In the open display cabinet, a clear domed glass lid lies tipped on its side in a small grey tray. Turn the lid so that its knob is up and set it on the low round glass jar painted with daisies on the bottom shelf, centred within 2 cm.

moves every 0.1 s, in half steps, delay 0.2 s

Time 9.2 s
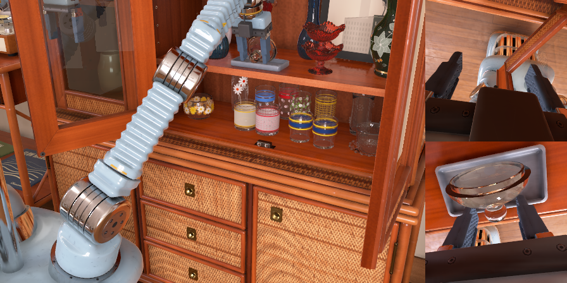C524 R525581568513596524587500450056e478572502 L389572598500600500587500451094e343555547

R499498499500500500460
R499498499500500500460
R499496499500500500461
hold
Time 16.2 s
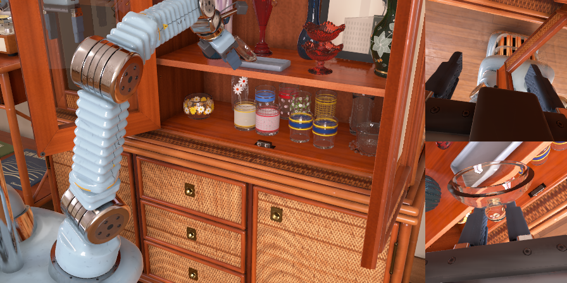C524 R508580554538571559551537422029e451554451 L389572598500600500587500451094e343555547

R449528502544544546500
R452528505544542546500
R453530509546540548500
R456530512546540550500
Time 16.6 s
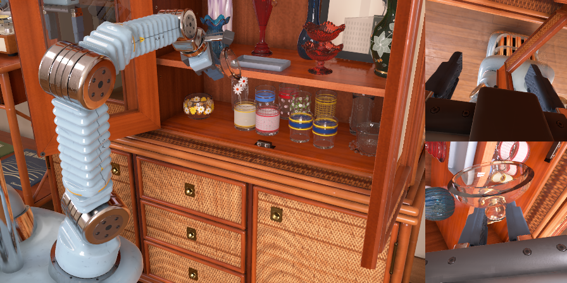C524 R498585554538563567511569429029e440554444 L389572598500600500587500451094e343555547

R459530515544538552500
R461530518543534553500
R461534520544532555500
R463534522544532555500
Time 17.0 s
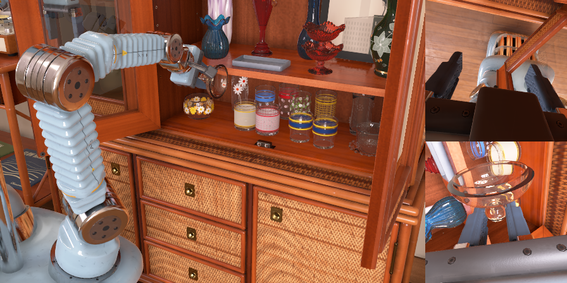C524 R490592556537554575468584455029e431554442 L389572598500600500587500451094e343555547

R463534525543530556500
R465532528541526557500
R468532533541524560500
R468530539541524560500
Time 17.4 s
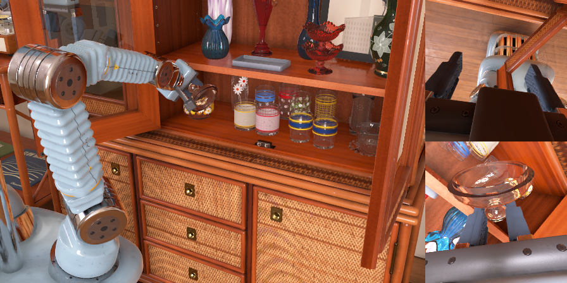C524 R483599561535545582432572490029e428554443 L389572598500600500587500451094e343555547

R472528543538520560500
R474524548536518557500
R478520552531514553500
R482514553529512544500
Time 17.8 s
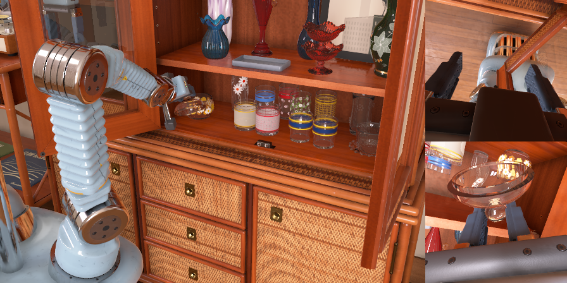C524 R477606569532535588409537518029e437553446 L389572598500600500587500451094e343555547

R488508554523508536500
R491502548516506526500
R495498530508502514500
hold
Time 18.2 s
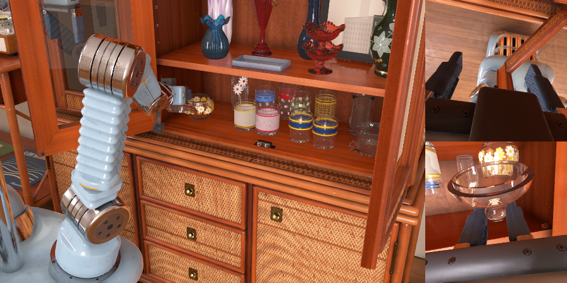C524 R474609580529528591404505529029e452553455 L389572598500600500587500451094e343555547

R500496500501500501500
hold
hold
R503494511509500495500
R508492526517498489500
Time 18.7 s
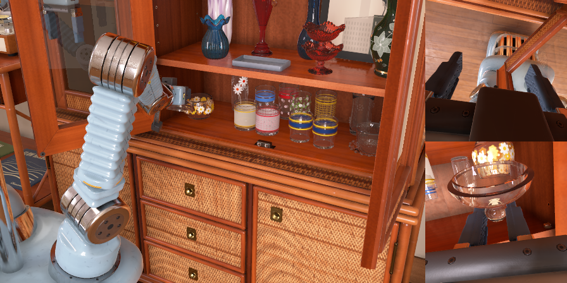C524 R474609583529527592405500530029e456554459 L389572598500600500587500451094e343555547

R511494540526498486500
R512492547531498484500
R513494554534498484500
R516494557534498487500
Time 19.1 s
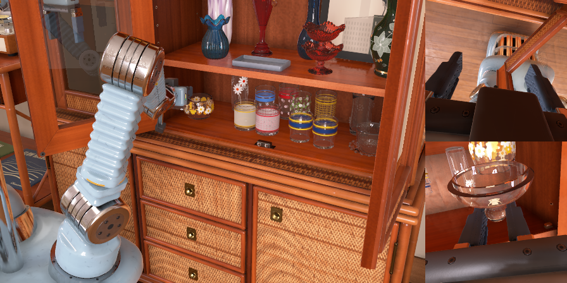C524 R475608589530514594404503529029e465556468 L389572598500600500587500451094e343555547

R517498564531498489500
R520500567527500491500
R520500570519500493500
R518498565510500496500
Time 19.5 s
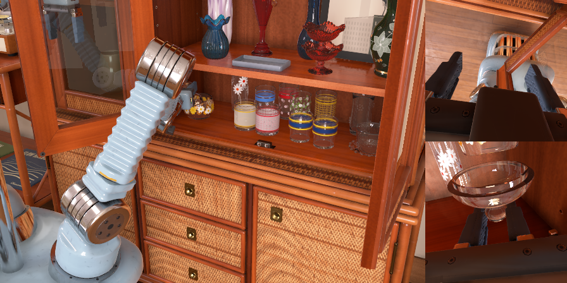C524 R478608599529493596404505529029e475562481 L389572598500600500587500451094e343555547

R517498558504500499500
R516500551
R512502538497500500500
R507502527496500501500
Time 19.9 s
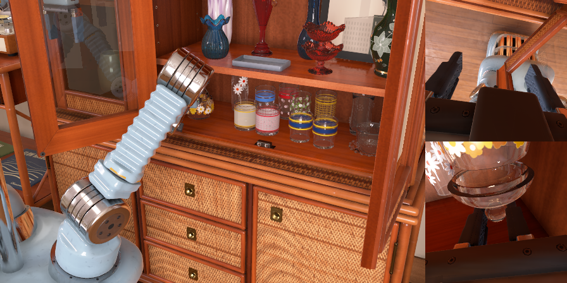C524 R482609612529484594405505530029e482571494 L389572598500600500587500451094e343555547

R503504511493500501500
R500506503493500501500
R500508497
R500506497499500501500
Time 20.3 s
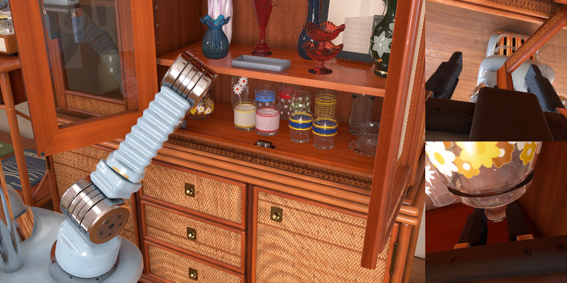C524 R484610619529486595405505530029e483573498 L389572598500600500587500451094e343555547

hold
hold
hold
R499496499500500500527
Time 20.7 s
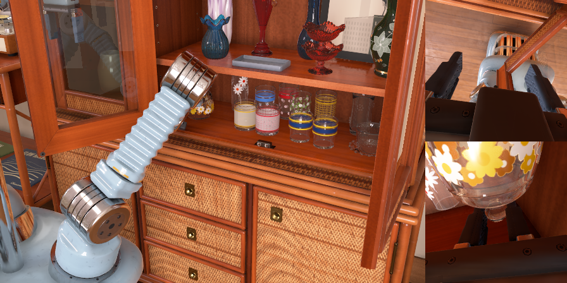C524 R484612618529488595405505530029e483573498 L389572598500600500587500451094e343555547

hold
hold
hold
R496498490
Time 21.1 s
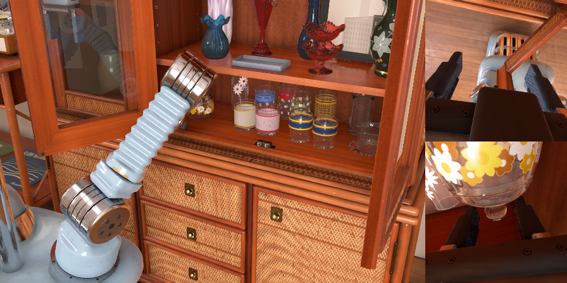C524 R484612618529488595405505530056e483573498 L389572598500600500587500451094e343555547

R492496474
R485492453
R480490433497500500500
R476490420496500501500
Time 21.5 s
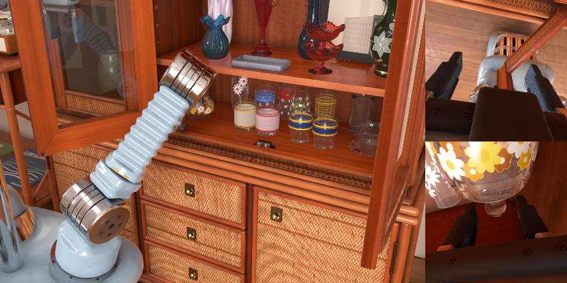C524 R483612615529488595405505530056e483572497 L389572598500600500587500451094e343555547

R475488413493500501500
R473488415491500503500
R475488419487500504500
R479488429487500504500
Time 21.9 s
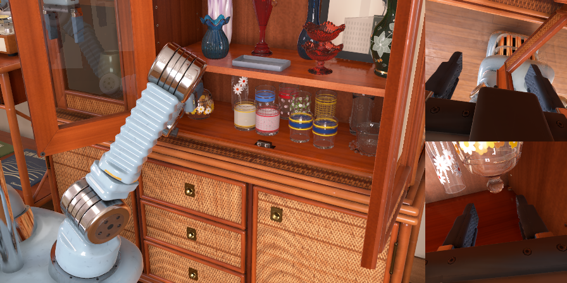C524 R478610600529492595405506529056e478565486 L389572598500600500587500451094e343555547

R480488439487500504500
R485490456490500504500
R492494477
hold
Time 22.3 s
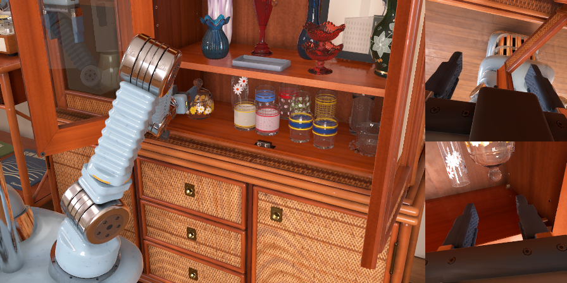C524 R474608587529500596404506529056e467557471 L389572598500600500587500451094e343555547

hold
hold
hold
hold
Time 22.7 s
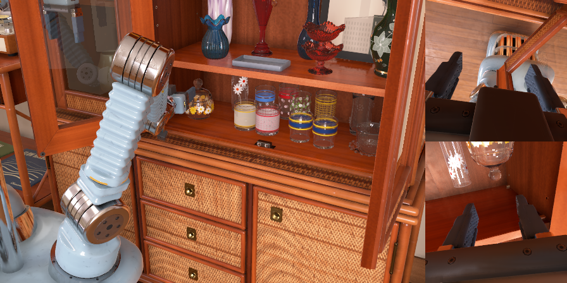C524 R474608585529502596404505529056e464556467 L389572598500600500587500451094e343555547

hold
hold
hold
hold
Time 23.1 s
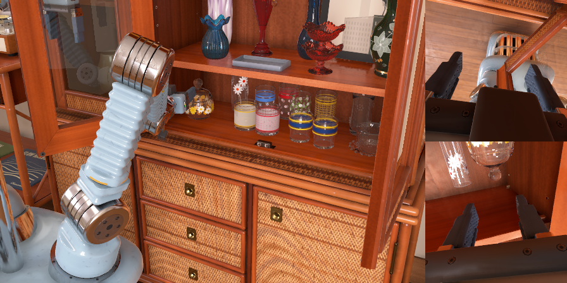C524 R474608585529502596404505529056e464556467 L389572598500600500587500451094e343555547

hold
hold
hold
hold
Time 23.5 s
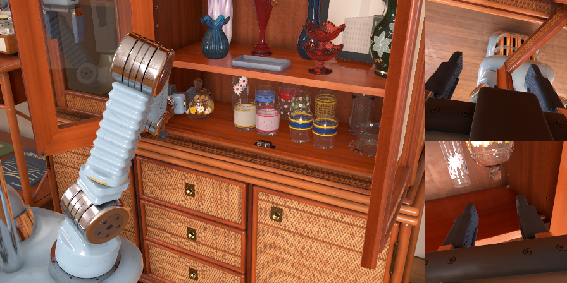C524 R474608585529502596404505529056e464556467 L389572598500600500587500451094e343555547

done
